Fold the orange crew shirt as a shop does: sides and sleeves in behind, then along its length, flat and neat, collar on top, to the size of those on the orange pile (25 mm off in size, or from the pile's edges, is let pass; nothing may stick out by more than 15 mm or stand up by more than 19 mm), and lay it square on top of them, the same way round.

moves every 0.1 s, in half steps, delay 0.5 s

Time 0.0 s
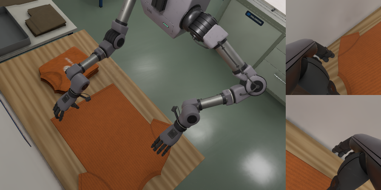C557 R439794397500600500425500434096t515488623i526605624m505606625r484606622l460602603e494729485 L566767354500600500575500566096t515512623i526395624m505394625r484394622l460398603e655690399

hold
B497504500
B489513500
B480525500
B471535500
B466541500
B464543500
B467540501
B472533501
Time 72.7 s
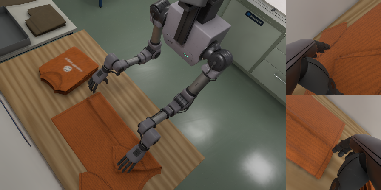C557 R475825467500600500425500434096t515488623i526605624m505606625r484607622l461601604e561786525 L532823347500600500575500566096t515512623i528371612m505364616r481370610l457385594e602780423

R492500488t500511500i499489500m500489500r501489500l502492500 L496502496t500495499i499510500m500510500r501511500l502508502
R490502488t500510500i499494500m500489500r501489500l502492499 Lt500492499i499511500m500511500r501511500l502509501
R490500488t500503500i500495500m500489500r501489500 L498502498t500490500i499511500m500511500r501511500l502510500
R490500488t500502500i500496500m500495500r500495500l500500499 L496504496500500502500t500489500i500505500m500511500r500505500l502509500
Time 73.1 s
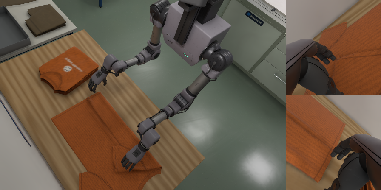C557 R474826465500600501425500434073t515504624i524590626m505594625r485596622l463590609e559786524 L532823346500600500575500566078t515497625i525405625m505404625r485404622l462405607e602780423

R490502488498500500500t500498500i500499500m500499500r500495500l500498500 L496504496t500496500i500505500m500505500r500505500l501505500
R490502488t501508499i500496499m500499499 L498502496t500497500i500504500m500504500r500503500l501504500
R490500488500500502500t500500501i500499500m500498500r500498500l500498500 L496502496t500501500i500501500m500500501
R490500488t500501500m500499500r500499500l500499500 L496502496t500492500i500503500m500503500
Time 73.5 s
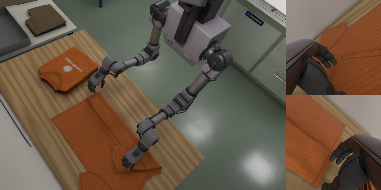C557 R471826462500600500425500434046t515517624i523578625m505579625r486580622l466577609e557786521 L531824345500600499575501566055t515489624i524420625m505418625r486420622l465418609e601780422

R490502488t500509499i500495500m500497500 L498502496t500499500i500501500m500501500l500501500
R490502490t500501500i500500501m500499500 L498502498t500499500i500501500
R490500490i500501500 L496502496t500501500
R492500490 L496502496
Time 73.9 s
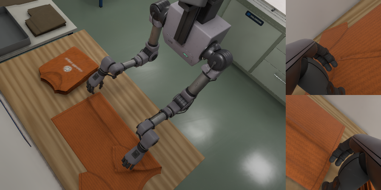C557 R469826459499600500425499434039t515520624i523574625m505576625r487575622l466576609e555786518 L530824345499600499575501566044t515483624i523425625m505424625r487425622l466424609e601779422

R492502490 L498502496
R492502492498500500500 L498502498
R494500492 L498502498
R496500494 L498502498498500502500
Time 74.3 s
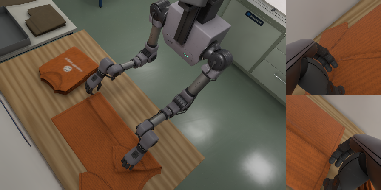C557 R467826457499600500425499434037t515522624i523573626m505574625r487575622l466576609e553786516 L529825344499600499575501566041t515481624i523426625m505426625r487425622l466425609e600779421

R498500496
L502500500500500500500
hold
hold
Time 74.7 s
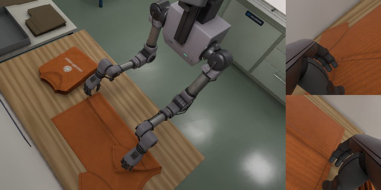C557 R465827455499600499425499434039t515520625i523574625m505574625r487575622l466576609e551785515 L529825343499600499575501566040t515481624i523426625m505426625r487425622l466425609e600779420

B501500500
B507500500
L498500500 B517500500
B530500500
B542499500
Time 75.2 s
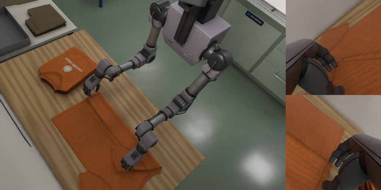C557 R465827455499600499425499434039t515520625i523574625m505574625r487575622l466576609e551785514 L529825343498600499575502566040t515481624i523426625m505426625r487425622l466425609e600779420

B550499500
B558500499
B563500499
L498498496 B564500500
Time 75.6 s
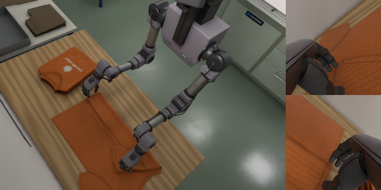C557 R460827450499600499425499434039t515520625i523574625m505574625r487575622l466576609e546785510 L524826339498600499575502566040t515481624i523426625m505426625r487425622l466425609e595779416

B564500500
B561500500
B554500500
B545500500
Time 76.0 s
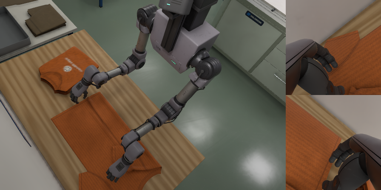C557 R441827434499600499425499434039t515520625i523574625m505574625r487575622l466576609e527785494 L505825322498600499575502566040t515481624i523426625m505425625r487425622l466425609e576779400

B536500499
B525500499
B512500500
hold
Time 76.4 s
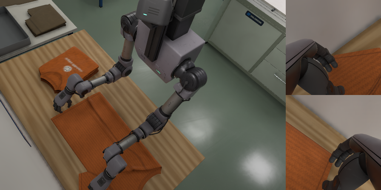C557 R421826416499600499425499434039t515520625i523574625m505574625r487575622l466576609e507785476 L484825304498600498575502566040t515481624i523426625m505425625r487425622l466425609e556779382

hold
hold
hold
hold
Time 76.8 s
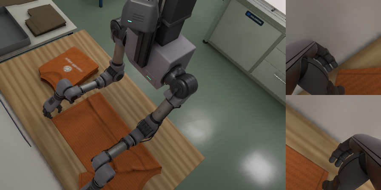C557 R412826408499600499425499434039t515520625i523574625m505574625r487575622l466576609e499785468 L475825297498600499575502566040t515481624i523426625m505425625r487425622l466425609e547779374

hold
R500510500 L500510500
R500518500 L500522498
R500526502 L500530496
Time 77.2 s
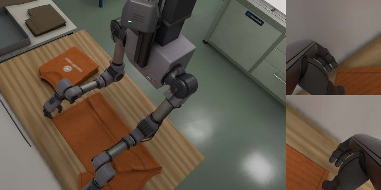C557 R413827409499600499425499434039t515520625i523574625m505574625r487575622l466576609e499785469 L476825297498600499575502566040t515481624i523426625m505425625r487425622l466425609e548779375

R500530502 L500534494
R500532500 L500534494
R500530500 L502532496
R500526500 L502530496
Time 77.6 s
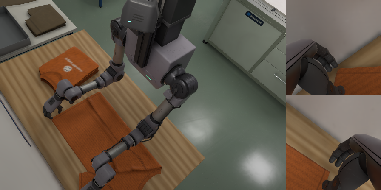C557 R413829409499600499425499434039t515520625i523574625m505574625r487575622l466576609e499785469 L476828297498600499575502566040t515481624i523426625m505425625r487425622l466425609e548779374

R502522502 L500526498500498500500
R500516500 L498516498
R500510500 L498510500
R500506500 L500506500
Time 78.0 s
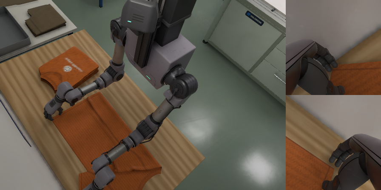C557 R413835409499600499425499434039t515520625i523574625m505574625r487575622l466576609e499785469 L476834296499600499575502566040t515481624i523426625m505425625r487425622l466425609e548778373

R500506500 L500506500
hold
hold
L502504502
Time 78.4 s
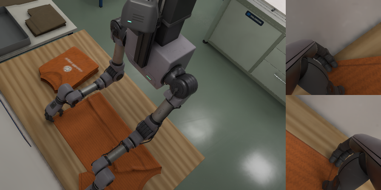C557 R413839409499600499425499434039t515520625i523574625m505574625r487575622l466576609e499785469 L476839296499600499575502566040t515481624i523426625m505425625r487425622l466425609e547778372

hold
Rt500502500i500498500m500499500r500498500l500498500 Lt500498500i500501500m500502500r500502500l500502500
R502504502t500506500i500495500m500495500r500494500l501495500 L502504504t500495500i500504500m500505500r500505500l501505500
R504504504 L504504504r500505500l501505500
Ri500495500m500495500r501494500l501495500 L506504504t500495500i500504500m500505500r500505500l501505500
R504504504t500506500i500495500m500495500r501494500l501495500 L506504504t500495500i500504500m500505500r500505500l501505500
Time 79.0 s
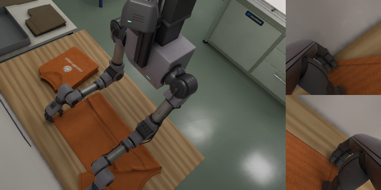C557 R413839409499600499425499434040t515519625i523574625m505574625r487575622l466576609e498785469 L476840296499600499575502566041t515481624i523426625m505426625r487425622l466425609e547778372

Ri500495500m500495500r501494500l501495500 L506504506i500504500m500505500r500505500l501505500
R504506504t500506500i500495500m500495500r501494500l501495500 L506504506t500496500i500504500m500505500r500505500l501504500
R504506504t500506499i500495500m500495500r501494500l501495500 L506504504t500496500i500505500m500505500r500505500l501504500
R506506504t500507499i500495500m500495500r501494500l501495500 L506504504t500496500m500505500r500505500l501504500
Ri500495500m500495500r501494500l501495500 L506504506t500495500i500505500m500505500r500505500l501504500
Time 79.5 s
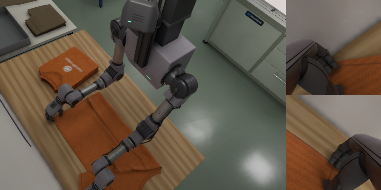C557 R413839410499600499425499434031t515523625i522569625m505569625r487568622l467570609e499785470 L477840296499600499575502566032t515477624i523430625m505431625r487431622l467431609e548778373

R504504502t500505500i499495500m500495500r501494500l501495500 L506504506t500495500i500505500m500505500r500505500l501504500
R504504502t500504500i499494500m500495500r501494499l501495500 L506504506t500495500i500505500m500505500r500505500l501504500
R504504504t500505500i499494500m500495500r501494499l501495500 Lt500495500i500505500m500506500r500506500l501504500
R504504504t500506500i499494500m500495500r501494500l501494500 L506504504t500495500i500505500m500505500r501506500l501504500
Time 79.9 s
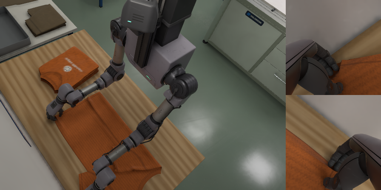C557 R413839410499600499425499434022t515526625i522563625m505563625r488561622l468564609e499785470 L477840297498600499575502566023t515474624i522434625m505437625r488436622l468436609e548779373

R504504504t500506500i499493499m500495500l501494500 L506504506t500495500i499505500m500505500r501506500l501504500
Rt500506500i499493499m500495500r500497500l501494500 Lt500494500i499506500m500506500r501506500l501504500
Rt500507499m500494499 Lt500494500i499506500m500506500r500505500l501505500
Rt501510497i500494498m500497498 Lt500493500i499507499l501505500
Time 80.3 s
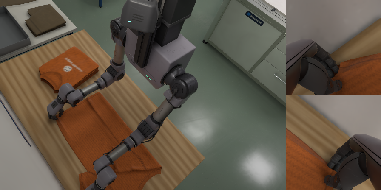C557 R414839411499600499425499434010t515531625i521557626m505556625r489553622l470557609e500786471 L478840298498600499575502566011t515468625i522441625m505444625r488443622l469441609e549779374

Rt503527489i499486494m500493496 Lt500495499i500504499m500502499l501505500
Rt505541480i498479490m500489494 Lt502479492i499512495m500507496
R502506502t506544475i498476488m500487493 Lt504464483i498519492m500512494
Lt507454474i498525488m500515492
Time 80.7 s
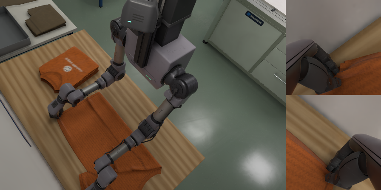C557 R415839411499600499425499434002t515534625i521551626m505552626r489548622l471550610e501786471 L479839298498600499575502566001t515464625i521446626m505450626r489451622l471446609e550780375

hold
Rt507543476
hold
hold
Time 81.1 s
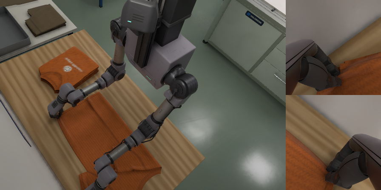C557 R415839411499600499425499434000t515536625i521549625m505551626r489547622l472549610e501786471 L479839298498600499575502566000t515464626i521449626m505450626r489453622l472451609e550780375

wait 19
R504500502500500502500 L504488504500500500500
R504494504498500502500 L506470504498500502500
R504490504498500502500 L508462506
R502486504498500502500 L508460508498500502500
R504484504498500502500 L512460510498500502500
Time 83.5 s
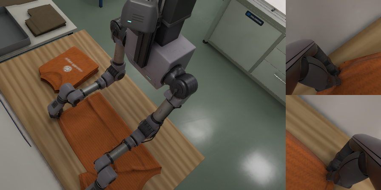C557 R414839411499600499425498434000t514537625i521549625m505551626r489547622l472549610e501786471 L479839298498600499575502566000t514462625i521449626m505451627r489453622l472452609e550780375

R504486504498498502500 L516462514498500502500
R506488506498500502500 L518464516
R506488506498500504500 L518464516498502502500
R508488506 L520466518
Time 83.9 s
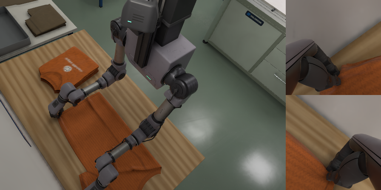C557 R415838412497600498425497434000t513538624i521549625m505551626r489547622l472549610e502786472 L480833299497600497575504566000t514462625i521449626m505451627r489453622l472452609e552781378

R508488508498500502500 L524468522498500502500
R508488508496500502500 L526470524
R510490510 L528470526500500504500
R510490510498500502500 L530474528498500504500
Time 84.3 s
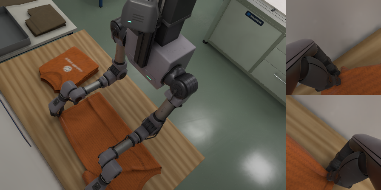C557 R416834413496600496425494434000t513538624i521549625m505551626r489547622l472549610e505786474 L484824302495600496575506566000t514462625i521449626m505451627r489453622l472452609e556783382

R512490510498500504500 L534476528
R512492512 L534478530500500502500
R512492510498500502500 L534480532498500502500
R512494510498500502500 L534484532498500502500
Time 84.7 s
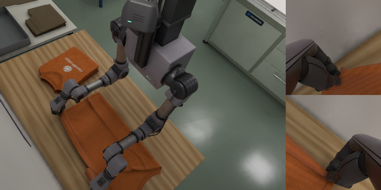C557 R418832414494600494425491434000t513538624i521549625m505552626r489547622l472549610e507786476 L489817307494600494575509566000t514462625i521449626m505451627r489453622l472452609e561784387

R512494512498500502500 L536486534
R514496512498500502500 L538488532498500502500
R512496512498500502500 L538492534498500502500
R512498512498500502500 L538498534498500502500
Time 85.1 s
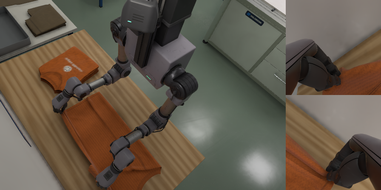C557 R421830416492599493426489434000t513538624i521549625m505552626r489547622l472549610e511785479 L496812313491599493574511566000t514462625i521449626m505451627r489453622l472452609e568785395

R512498510498500502500 L538500534498500502500
R514498510498500502500 L538502534498500502500
R514500512498500504500 L536504532
R512502512 L536508532498500502500
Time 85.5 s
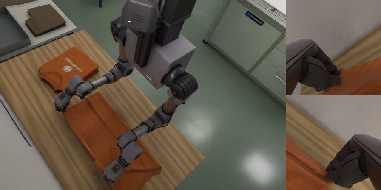C557 R423829418490599491426487434000t513538624i521549625m505552626r489547622l472549610e514785481 L503809320490599491574513566000t514462625i521449626m505451627r489453622l472452609e573786401

R512504512498500502500 L536512532498500504500
R510504510496500502500 L534514532
R512504510498500502500 L532516530498500502500
R510506510498500502500 L530520526
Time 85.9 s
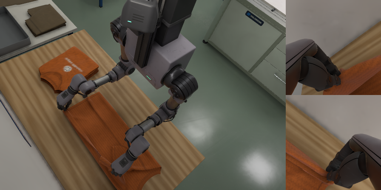C557 R426828421488599490426485435000t513538624i521549625m505552626r489547622l472549610e518784485 L513809328488599489574516565000t514462625i521449626m505451627r489453622l472452609e584784412

R510506510498500502500 L530522526498500502500
R510508508498500502500 L528524524
R508508508498500504500 L524528522498500502500
R508510506 L522530520498500504500
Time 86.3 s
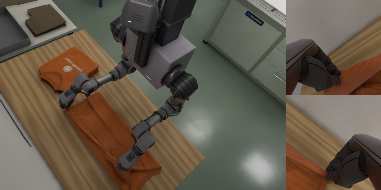C557 R429829423487598488426482435000t513538624i521549625m505552626r489547622l472549610e521783488 L520811335486598488574518565000t514462625i521449626m505451627r489453622l472452609e593780421

R508512506498500502500 L522532520498500504500
R506510506496500502500 L518534516498500502500
R504510506 L514536514498500502500
R504512504498500502500 L512536512498500502500
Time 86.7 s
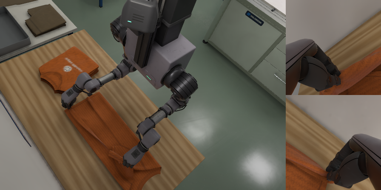C557 R431830425485598486427480435000t513538624i521549625m505552626r489547622l472549610e524782490 L526816340485598486573520565000t514462625i521449626m505451627r489453622l472452609e600776427

R504514502498500504500 L510536508498500502500
R502514502 L506538506498500502500
R500512502498500502500 L504538504498500502500
R500506502 L502524502498500502500
